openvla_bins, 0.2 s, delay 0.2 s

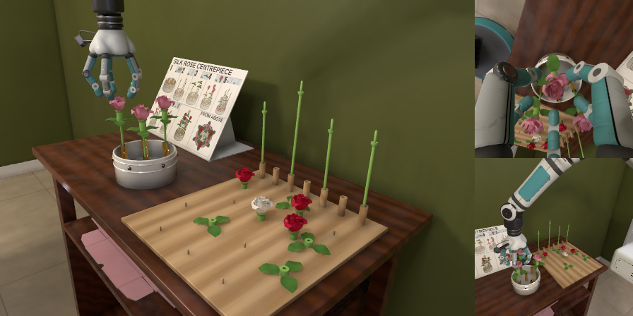R -307 -171 900, -3 93 37, 97 -7 24, 65, tips 0 -41 147, 39 -13 147, 24 33 147, -24 33 147, -39 -13 147. Base. Camera 418, 3 -93 -37

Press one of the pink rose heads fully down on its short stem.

127 143 135 128 128 128 105 128 128 128 128 128 128 128 128 128 128 128 128 128 128 128 128 128 128
